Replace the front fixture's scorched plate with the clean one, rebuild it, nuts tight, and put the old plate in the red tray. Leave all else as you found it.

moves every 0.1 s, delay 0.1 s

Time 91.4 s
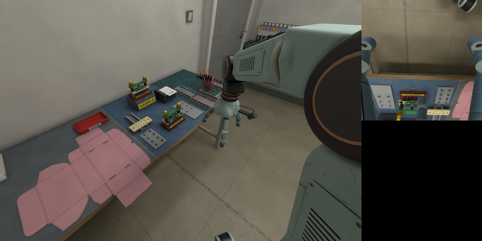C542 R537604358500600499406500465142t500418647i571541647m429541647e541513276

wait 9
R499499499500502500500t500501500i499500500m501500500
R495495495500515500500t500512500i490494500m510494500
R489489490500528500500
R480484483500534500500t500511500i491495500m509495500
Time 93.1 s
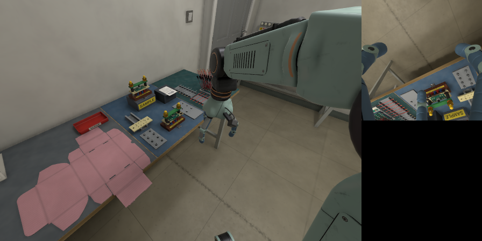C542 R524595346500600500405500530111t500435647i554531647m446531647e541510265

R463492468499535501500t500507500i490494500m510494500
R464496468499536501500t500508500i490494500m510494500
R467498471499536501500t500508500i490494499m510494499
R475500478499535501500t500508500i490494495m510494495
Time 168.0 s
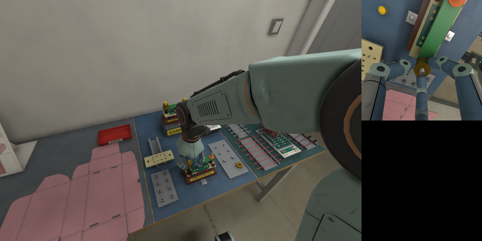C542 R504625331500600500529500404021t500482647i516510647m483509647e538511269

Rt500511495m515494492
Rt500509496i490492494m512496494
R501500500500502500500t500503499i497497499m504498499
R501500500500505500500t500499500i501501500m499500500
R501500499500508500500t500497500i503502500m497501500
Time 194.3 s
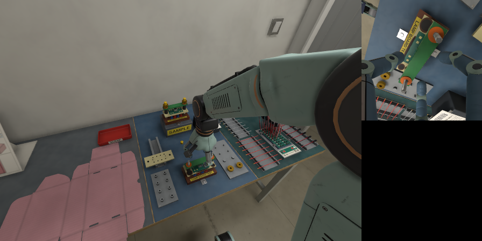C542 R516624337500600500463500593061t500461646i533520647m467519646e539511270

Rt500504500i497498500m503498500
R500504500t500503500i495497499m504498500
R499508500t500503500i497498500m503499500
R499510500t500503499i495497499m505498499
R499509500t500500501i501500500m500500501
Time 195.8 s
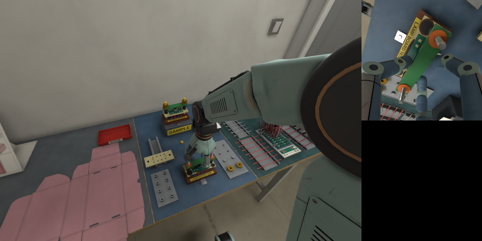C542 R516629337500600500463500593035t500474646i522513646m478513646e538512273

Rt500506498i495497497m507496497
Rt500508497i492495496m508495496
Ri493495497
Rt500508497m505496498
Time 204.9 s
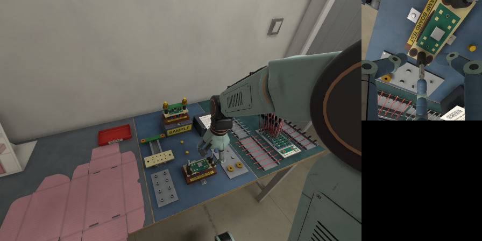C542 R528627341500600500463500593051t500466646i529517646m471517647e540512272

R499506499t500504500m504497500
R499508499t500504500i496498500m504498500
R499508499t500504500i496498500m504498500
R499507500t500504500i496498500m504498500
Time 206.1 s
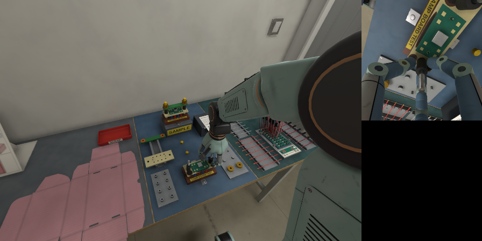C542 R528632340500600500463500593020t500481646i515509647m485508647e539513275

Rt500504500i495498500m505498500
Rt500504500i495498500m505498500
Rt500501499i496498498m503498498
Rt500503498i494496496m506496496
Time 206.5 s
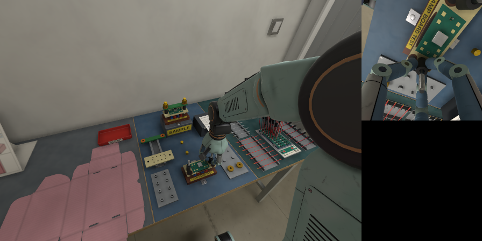C542 R528632340500600500463500593014t500484647i513507648m487507648e539513275

hold
Ri495497497m506497497
hold
hold
R500494500
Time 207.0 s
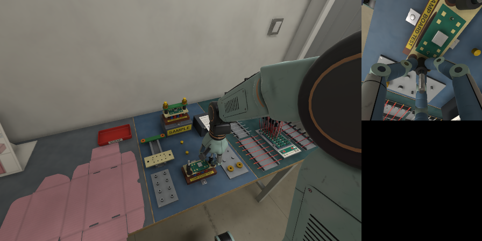C542 R528632340500600500463500593013t500484646i513507647m488506647e539513275

R500488500
R500481500
R500476500
R500474499
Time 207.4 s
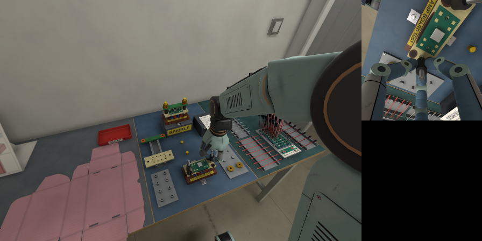C542 R528626340500600500463500593014t500484646i513507647m488507647e540512272

R500473499
R500473500
R501474501
R507478505
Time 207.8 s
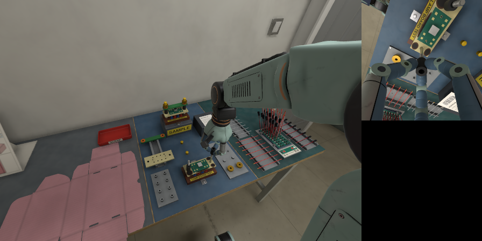C542 R528614340500600500463500593014t500484646i513507647m488507647e541510266

R514483511
R523490519
R530497525
R534501528
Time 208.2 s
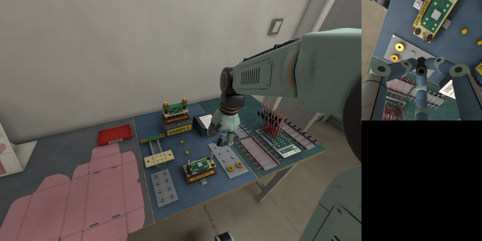C542 R536608346500600499463500593014t500484646i513507647m488507647e541510266

R533505527501500499500
R529514524
R524523520
R519533516
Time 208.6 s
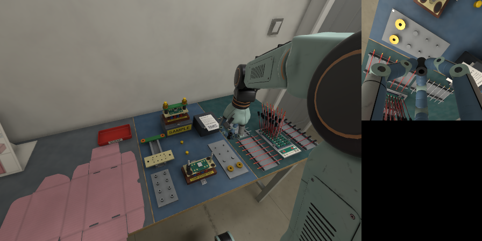C542 R549612358500600500463500593014t500484646i513507647m488507647e542513277

R514540511
R509542507
R505540504
R502532502
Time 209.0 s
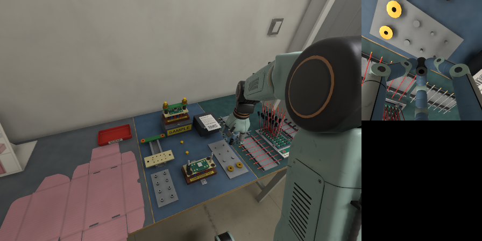C542 R554629362500600500463500593014t500484646i513507647m488507647e544518288

R500521500
R500510500
R500504500
hold
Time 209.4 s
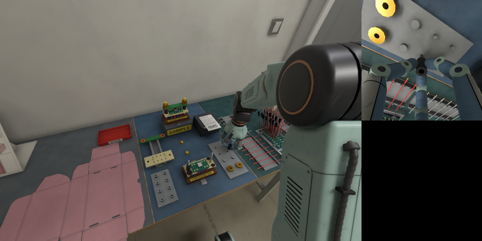C542 R554637362500600500463500593014t500484646i513507647m488507647e545521294

hold
R500501500
R500503500
R500507500
R500510500501500500500
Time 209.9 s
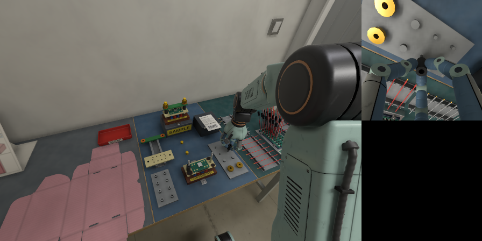C542 R554638362500600500463500593014t500484646i513507647m488507647e545521294

R500512500
R500512500
hold
R500503500
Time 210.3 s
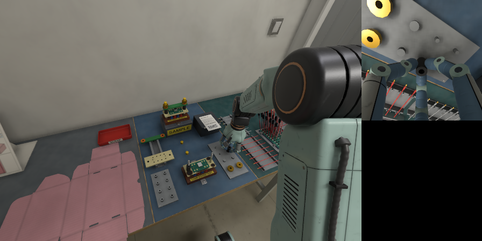C542 R554643362500600501463499593014t500484646i513507647m488507647e545523296

hold
R500500500
Ri496498498m504498498
R500499500t500501499i499499499m501499499
Rt500499500i501501500m499501500
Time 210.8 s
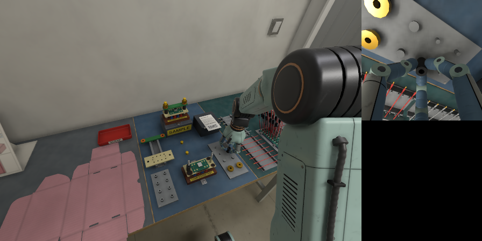C542 R554643362500600501463499593014t500484646i513507647m488507647e545523297

Rt500497500i503502500m497502500
R500499500t500495500i504503500m496503500
R500495500t500488500i510506500m489507500
R500489500t500491500m491506500
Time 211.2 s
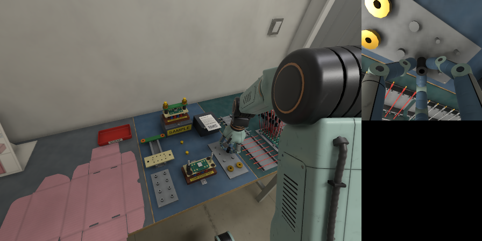C542 R554643362500600501463499593019t500482646i515508647m485508647e545523296

R500483500m493504500
R499476500i503502500
R497467498
R492461495
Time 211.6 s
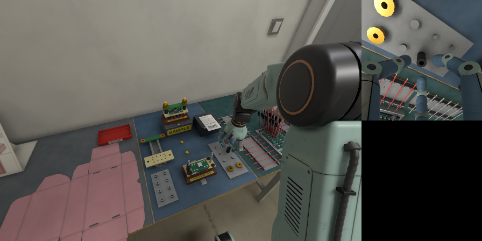C542 R554636362500600501463499593039t500473646i524513647m476514647e545520293

R484463490
R477468486499500500500
R469476481
R462482477
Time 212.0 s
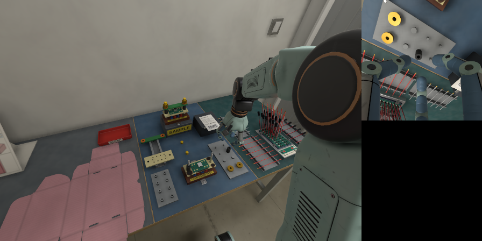C542 R550622359501600501463499593039t500473646i524514647m476514647e543515282

R458489474
R457494474
R457498474
R456500473499500501500
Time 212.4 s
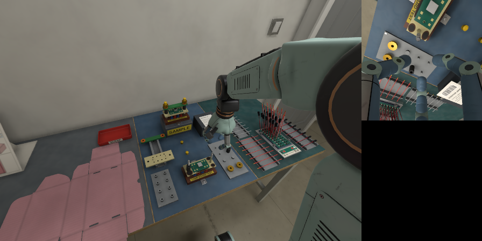C542 R531615348501600501463499593039t500473646i524514647m476514647e540511271

R456500473
R458501474
R463503478
R470508483
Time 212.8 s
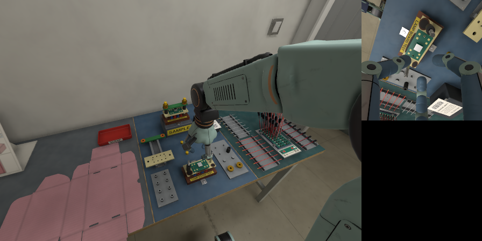C542 R512614336501600501463500593039t500473646i524514647m476514647e541510265

R482517490
R493525496
R499525500
R501521501
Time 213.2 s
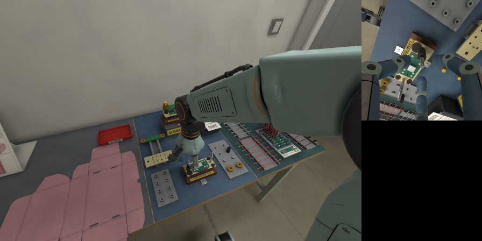C542 R504621331501600500463500593039t500473646i524514647m476514647e539510267

R501512500
hold
hold
hold
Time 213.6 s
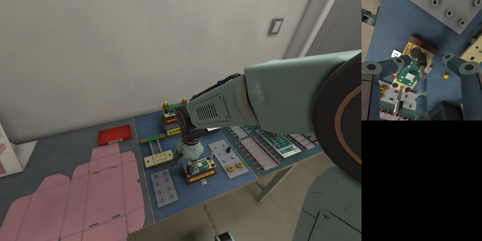C542 R504627331500600500463500593039t500473646i524514647m476514647e537511270

R500504500t500504501i495498500m505497500
R500509501
R500511501t500504500i495498500
R500510501t500506500i496497500m505497500
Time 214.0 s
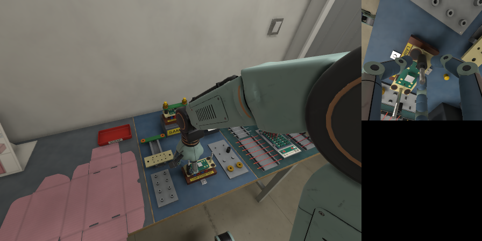C542 R504629331500600500463500593032t500476647i520512647m480512647e537512271

R500507500t500506500i496497500m505497500
R500505500500501501500i496497500m505497500
Rt500505500i495497500m505497500
Rt500506500i495497500m505497500
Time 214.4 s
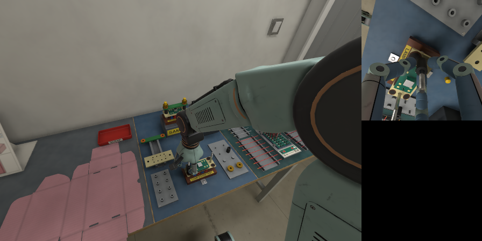C542 R504632331500600500464500593020t500482647i516509647m485509647e536512273

Ri495497500m505497500
Rt500501500i497499500m501499500
R500499500t500503498i495497497m505497497
R500495500t500505497i493496496m507496496
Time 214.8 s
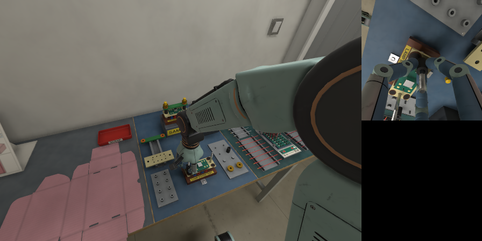C542 R504632331500600500464500593015t500485648i514508648m487507648e536512273

R500488500i494496496
R500481500
R500476500
R500474500
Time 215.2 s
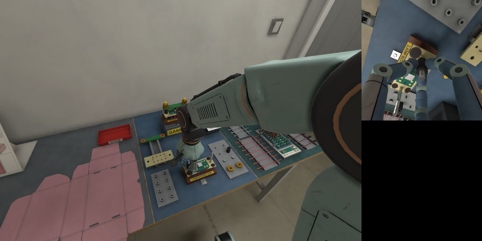C542 R504626331500600500464500593013t500485647i513507647m488507647e537511270

R500474500
R500474500
R501475501
R507477504
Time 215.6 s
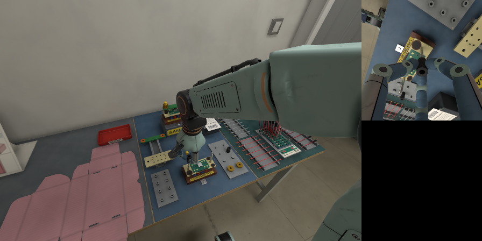C542 R504614331499600500464499593013t500485647i513507647m488507647e540510264

R515483510
R526490518
R534496523
R537499525
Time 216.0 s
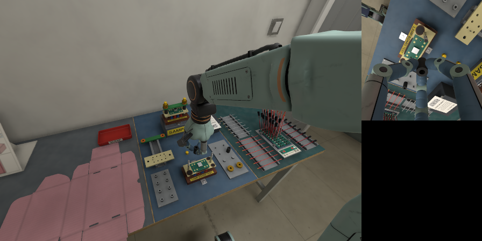C542 R512608337499600500464500593013t500485647i513507647m488507647e541509262

R538500525500499499500
R539503526
R537508525
R534515522
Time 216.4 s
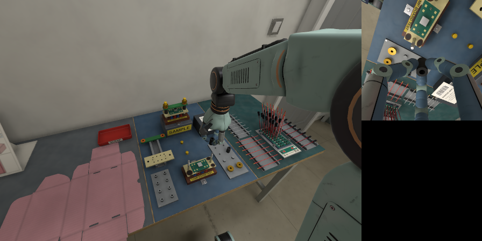C542 R529609348499600499463500593013t500485647i513507647m488507647e541511268

R529523519
R524532516
R518537513
R513541509
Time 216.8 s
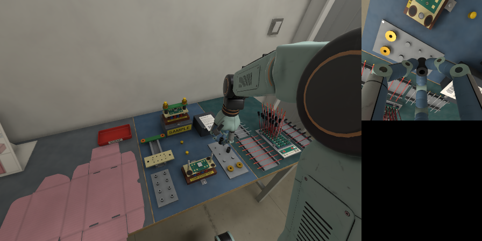C542 R540620356499600499463500593013t500485647i513507647m488507647e541514279

R508540505
R503532502
R501522501
R500511500
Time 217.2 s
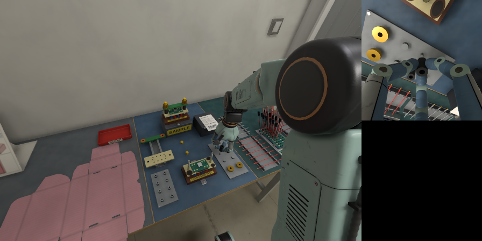C542 R543635358500600499463500593013t500485647i513507647m488507647e542519289

hold
hold
R500500500
hold
R500502500501500499500
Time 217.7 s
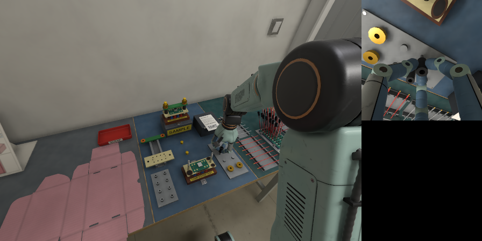C542 R543637358500600500463500593013t500485647i513507647m488507647e542519290

R499504499502500498500
R499507499
R500509500
R501511501
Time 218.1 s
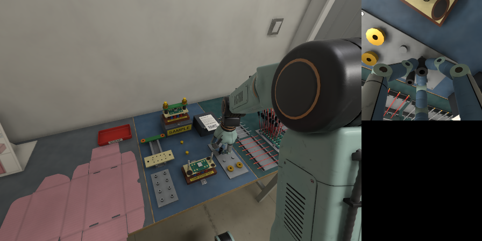C542 R543639358501600502463499593013t500485647i513507647m488507647e541519291

R500511500
hold
R500502500501500500500
Rt500503498i496498498m506498497
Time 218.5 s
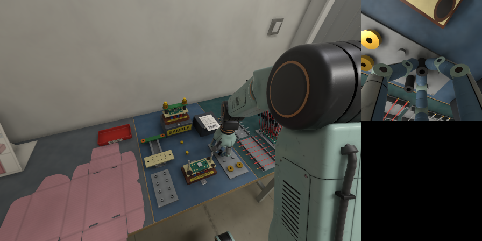C542 R543643358501600501463499593013t500485647i513507647m488507647e541521293

hold
Rt500502499i497498499m504499498
Rt500501500i499499500m501499500
R500499500t500499500i501500500m499500500
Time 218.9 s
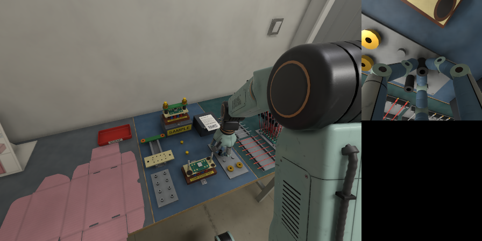C542 R543643358501600502463498593014t500485646i513508647m488507647e541521293

Rt500497500i502501499m497501500
R500498500t500495500i504503499m495502500
R500495500t500487500i511507499m487507499
R500489500t500489500i509506500m490506500
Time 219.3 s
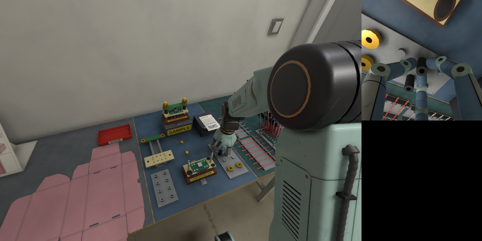C542 R543643358501600502463498593019t500482647i515508646m485508647e541521292

R500483500t500493500
R499476499
R497464497
R493456495499500500500
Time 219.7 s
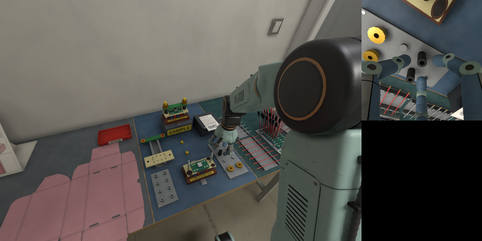C542 R543635358501600502463498593040t500472647i524514646m476514647e541518288

R486457489
R478465483
R470478477499500501500
R463488473
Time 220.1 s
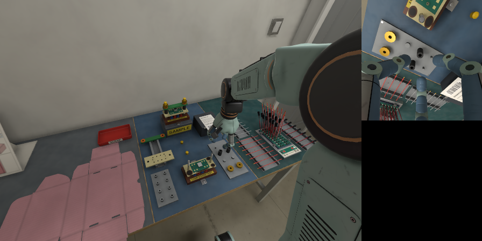C542 R538618353502600502463499593040t500472647i524514646m476514647e541513276

R460495470
R461500471
R470506477499500501500
R479513484
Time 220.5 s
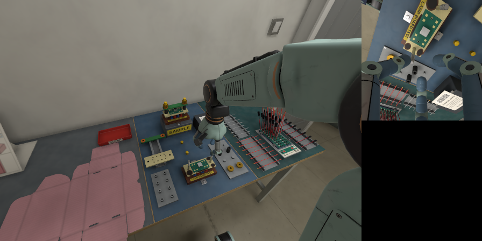C542 R522615341501600502463499593040t500472647i524514646m476514647e541510266

R489524492
R497533498499501501500
R500531501
R500524501
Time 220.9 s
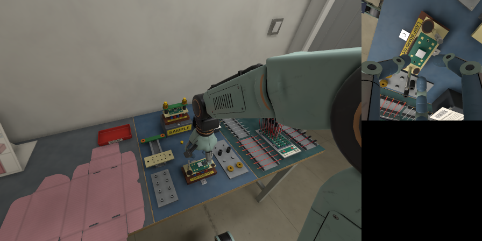C542 R516624336501600501463500593040t500472647i524514646m476514647e539511269

R500512500
hold
hold
R500500500
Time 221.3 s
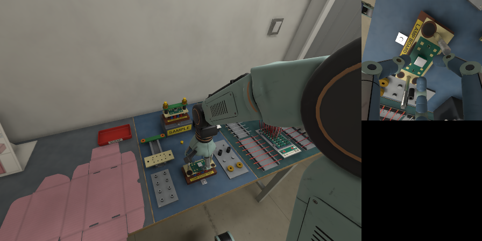C542 R516630336500600500464500593040t500472647i524514646m476514647e538512273

R500501500t500505500i496498500m505497500
R500504500
R500507500t500505500i496498500m505497500
R500508500t500505500i496497500m505497500
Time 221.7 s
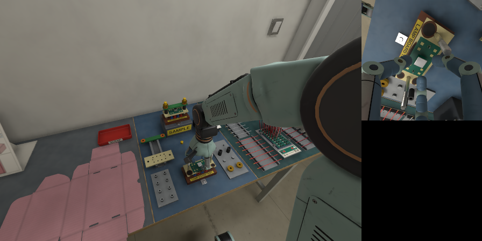C542 R516631336500600500464500593034t500475647i522513646m478512647e538512273

R500507500t500505500i496497500m505497500
R500506500t500505500m505497500
R500504500t500505500i496498500m505497500
Rt500505500i496498500m505497500
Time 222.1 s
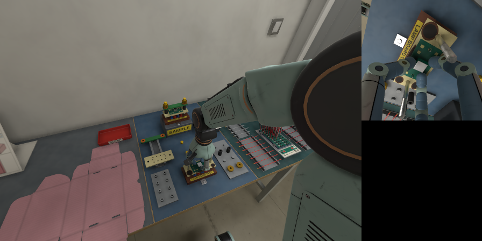C542 R516634336500600500464500593023t500481647i518510646m484509647e537513275

Rt500501500i496498500m501500500
Rt500503499i498499499m504498498
Rt500505497i494497497m507496496
Ri495497497
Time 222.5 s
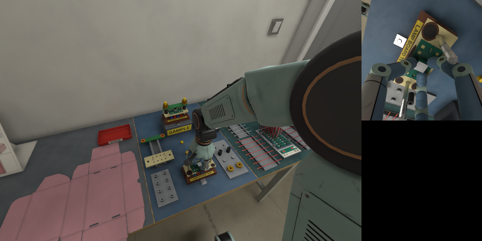C542 R516634336500600500464500593019t500483647i516509647m485508647e537513275

R500497500
R500493500
R500487500
R500484501
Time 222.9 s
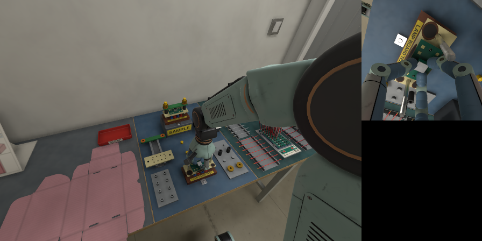C542 R516633336500600500464500593018t500484646i516509646m486508647e537513274

R497485508
R493488517
R486493527
R480498533
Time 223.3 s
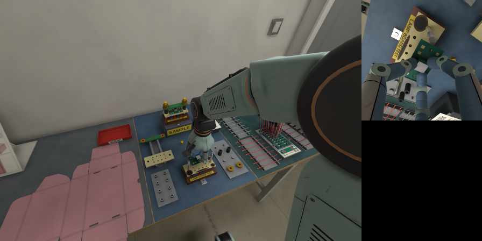C542 R514627341500600500464500593018t500484646i516509646m486508647e538512273

R469500528
R460500517
R455500507500500501500
R454501500
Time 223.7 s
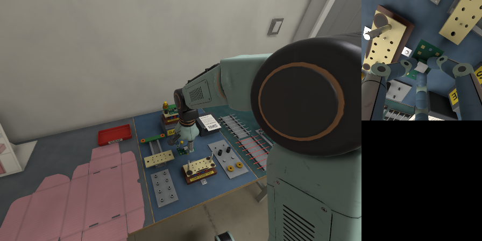C542 R499626351501600500464500593018t500484646i516509646m486508647e532517283

R454502498
R454504497
R458511497
R464517498
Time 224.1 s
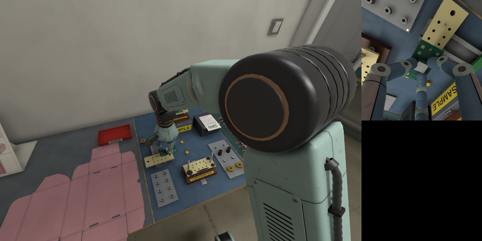C542 R479628350500600500464500593018t500484646i516509646m486508647e524521288

R477519499
R489518499
R496511500
R500504500
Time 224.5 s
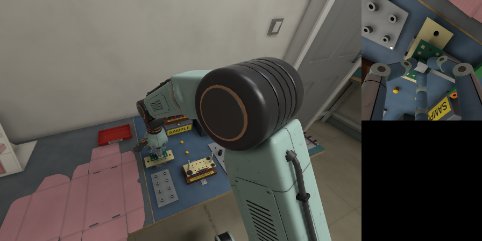C542 R471636349500600500464500593018t500484646i516509646m486508647e518526292

R501500500
hold
R500500500
R501502499501501500500i494497497
R502504499502502500500
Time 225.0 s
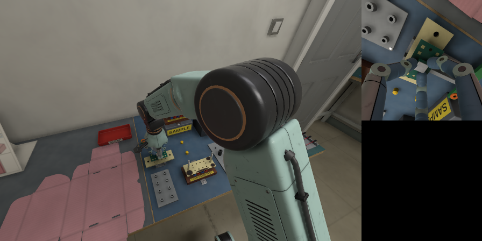C542 R471636349500600500464500593018t500484646i516509646m486508647e518526293

R501506499
R500507500501500500500
R500508500
R500508500
